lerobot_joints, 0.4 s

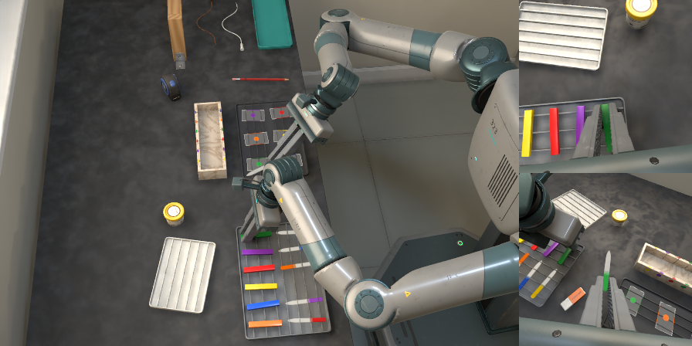R joints 61 51 -53 136 -127 92 57, 584 -213 133, 60 16 -78, 26 -97 0, 9. L joints 71 4 -73 84 51 -97 -111, 687 -71 26, 33 0 -95, -4 -100 -1, 13. Torso joints 602. Camera 817 714 1437, -12 -56 -82, -98 19 1
{"right_j1.pos": 60.9, "right_j2.pos": 50.7, "right_j3.pos": -53.2, "right_j4.pos": 136.5, "right_j5.pos": -127.4, "right_j6.pos": 92.5, "right_j7.pos": 56.8, "right_grip.pos": 7, "left_j1.pos": 71.5, "left_j2.pos": 4.4, "left_j3.pos": -72.8, "left_j4.pos": 84.0, "left_j5.pos": 50.8, "left_j6.pos": -96.9, "left_j7.pos": -111.2, "left_grip.pos": 10, "t1.pos": 601.8}

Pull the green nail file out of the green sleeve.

{"right_j1.pos": 60.9, "right_j2.pos": 50.8, "right_j3.pos": -53.1, "right_j4.pos": 136.5, "right_j5.pos": -127.4, "right_j6.pos": 92.4, "right_j7.pos": 56.7, "right_grip.pos": 0, "left_j1.pos": 71.5, "left_j2.pos": 4.4, "left_j3.pos": -72.8, "left_j4.pos": 83.9, "left_j5.pos": 50.9, "left_j6.pos": -96.9, "left_j7.pos": -111.3, "left_grip.pos": 20, "t1.pos": 601.8}
